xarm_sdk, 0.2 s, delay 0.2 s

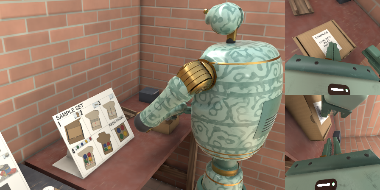R 382 -152 106, 97 12 -23, 22 8 97, 9. L 432 -66 79, 67 -38 -64, -48 -88 1, 0. Base. Camera -507 1050 784, 67 -65 -37, -69 -72 1
right.set_servo_cartesian([382.4, -151.8, 105.9, 103.4, 3.0, 97.7])
right.set_gripper_position(66)
left.set_servo_cartesian([431.7, -65.5, 78.9, 179.2, -50.5, -28.0])
left.set_gripper_position(1)
base.move(0.0, 0.0, 0.0)

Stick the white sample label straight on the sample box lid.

right.set_gripper_position(72)
left.set_servo_cartesian([416.0, -70.3, 77.4, 179.3, -49.9, -28.1])
left.set_gripper_position(39)
base.move(-0.1, 0.1, 0.0)
